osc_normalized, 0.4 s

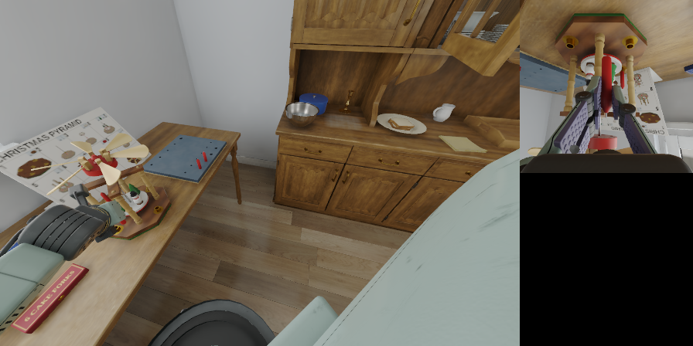R 697 136 175, 74 3 -67, -4 100 -1, 12. Base. Head -35 43. Camera 224 -47 598, 60 -42 -68, -57 -82 0

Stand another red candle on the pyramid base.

[0.277, 0.294, -0.312, -0.003, -0.002, -0.005, 0.86, 0.000, 0.000, 0.000, 0.000, 0.000]
